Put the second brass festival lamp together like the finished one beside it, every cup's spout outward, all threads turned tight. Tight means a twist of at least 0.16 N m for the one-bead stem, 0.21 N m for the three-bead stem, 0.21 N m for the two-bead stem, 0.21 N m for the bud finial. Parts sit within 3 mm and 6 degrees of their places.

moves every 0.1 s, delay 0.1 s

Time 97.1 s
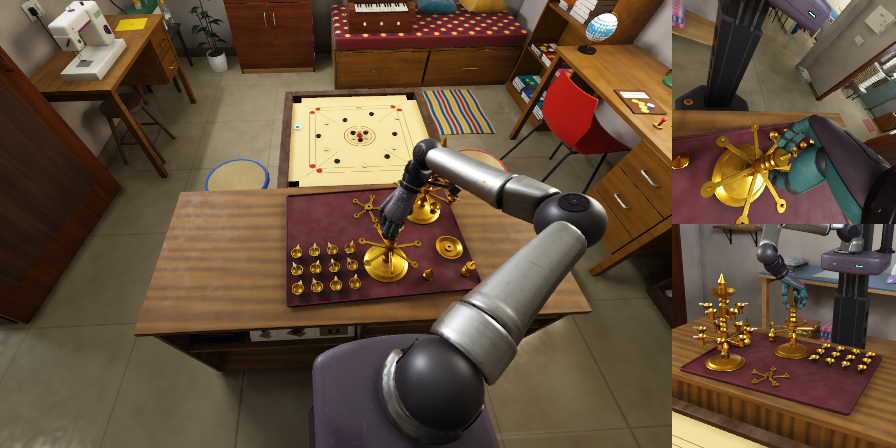C555 R544677371499600501445500416035t515522624i524572626m506572626r490540565l479539557e599599321 E494554

R499499499500430499500e459484531
R500499499499430499500e456468526
R500499499500430499500
R500498499500431499500
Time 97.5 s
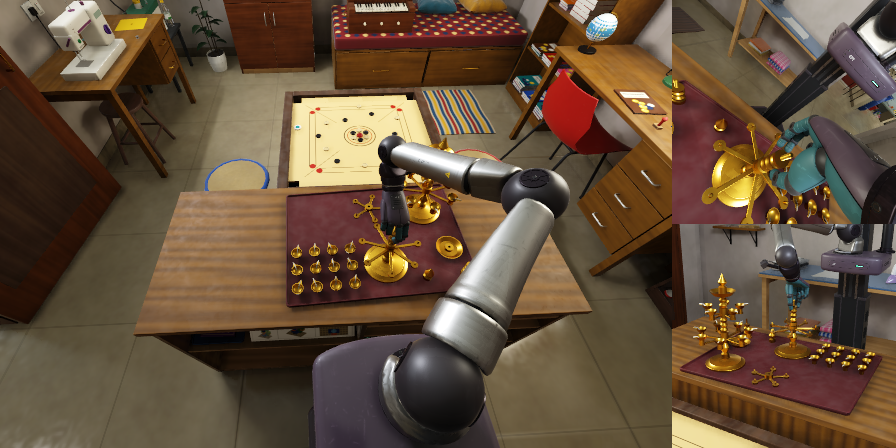C555 R544677371499600501523501403035t515522624i524572626m506572626r490540566l478539559e586595332 E494554

R500498499500431499500
R500499499500431499500
R500499499500431499500
R500499499500432499500
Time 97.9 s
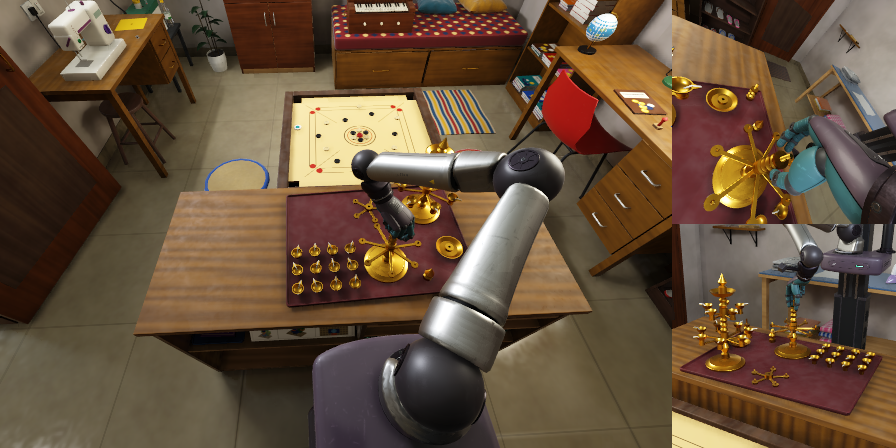C555 R544677371500600500586501449035t515522624i524572626m506572626r490540566l478539559e579585334 E494554

R500499499500432500500
R500499499500432500500e517476476
R500499498500431500500
R500499498500431500500e530479463
